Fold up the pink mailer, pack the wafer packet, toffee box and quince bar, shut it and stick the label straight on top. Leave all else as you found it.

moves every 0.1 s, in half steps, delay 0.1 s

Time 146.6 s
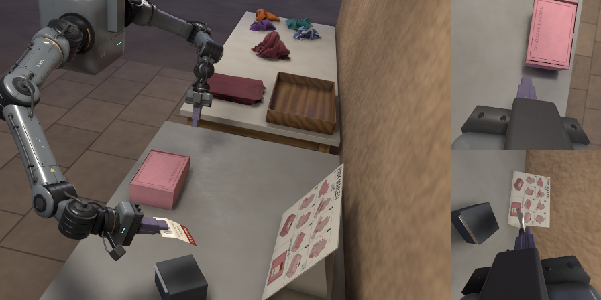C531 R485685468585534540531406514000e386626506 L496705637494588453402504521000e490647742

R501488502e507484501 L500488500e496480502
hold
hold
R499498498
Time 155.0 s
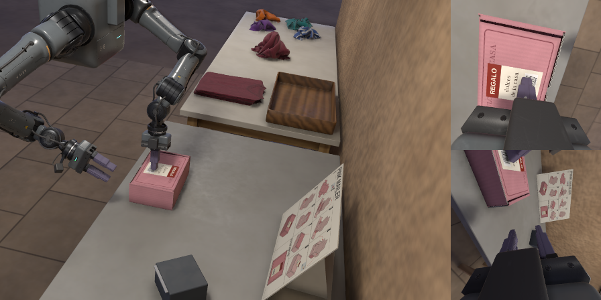C531 R433717559589542484541409493040e354640518 L463730594500598478402504518000e486650677

L467498506
L473512505
L490518503
L500512500
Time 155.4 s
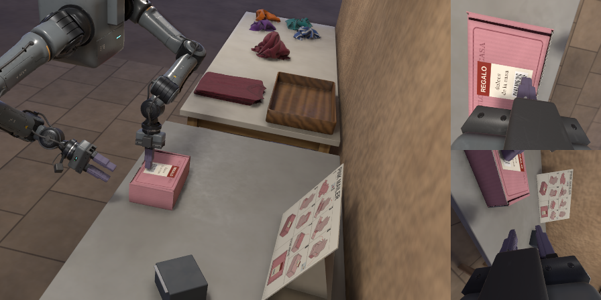C531 R433716559589542484541409493040e354640518 L458731595500598478402504518000e485652677

hold
hold
L502482499496500502500
L504456500492500502540
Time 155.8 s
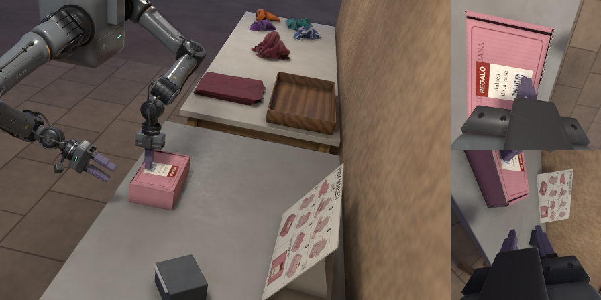C531 R433717559589542484541409493040e354640518 L458730595499597478402503518000e486651678

L508438516489500501500e535458532
L513436538489500501500e543450552
L523454574490500503500e541472591
L529478602490502503500e533494627
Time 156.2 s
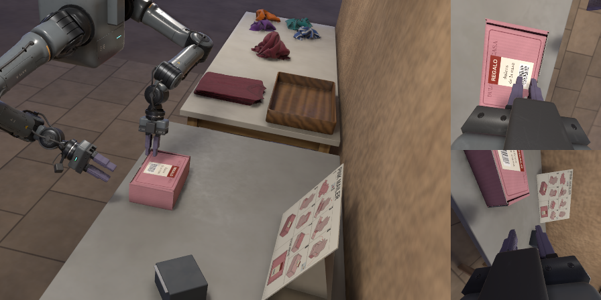C531 R433716559589542484541409493040e354640518 L461717603498595470402504518031e494644690

L530490613490502503500e522500645
L529494607490500503500
L525494591490500503500
L521496575489500501500e480510621
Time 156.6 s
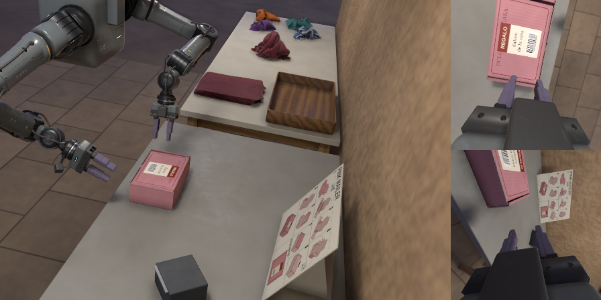C531 R433716559589542484541409493040e354640518 L468715628496592461402504518040e495644721

L515496558489500501500e474510602
L511498542490500503500
L507498521
L504500507
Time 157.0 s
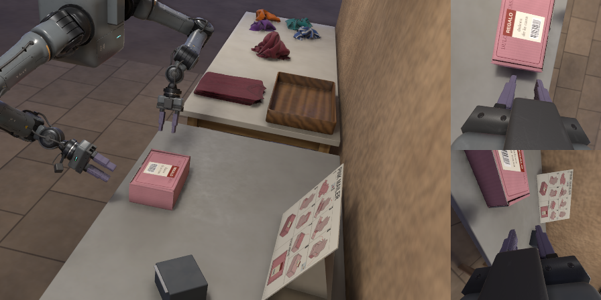C531 R433717559589542484541409493040e354640518 L470715636495590456402504518040e491645738

hold
hold
hold
hold
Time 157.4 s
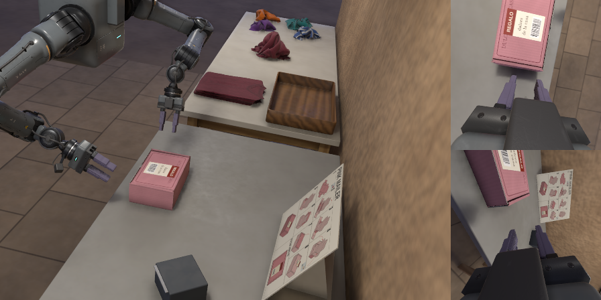C531 R433716559589542484541409493040e354640518 L470715636495590456402504518040e491645738

hold
hold
hold
hold
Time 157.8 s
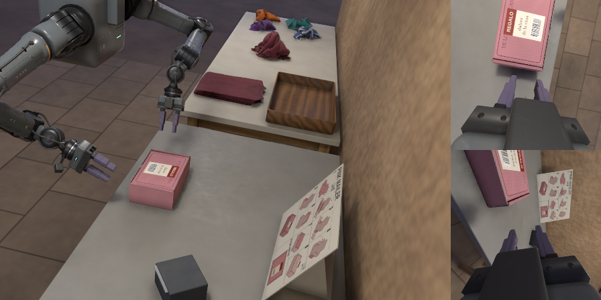C531 R433716559589542484541409493040e354640518 L470715636495590456402503518040e491645738

hold
hold
hold
hold
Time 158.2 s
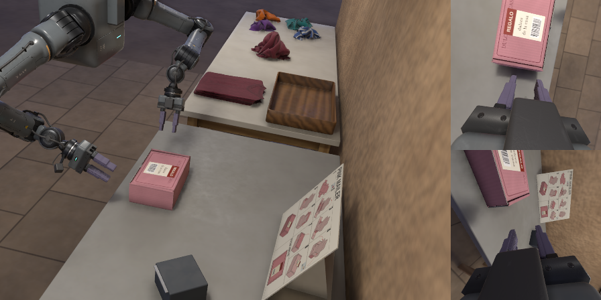C531 R433716559589542484541409493040e354640518 L470715636495590456402503518040e491645738

done
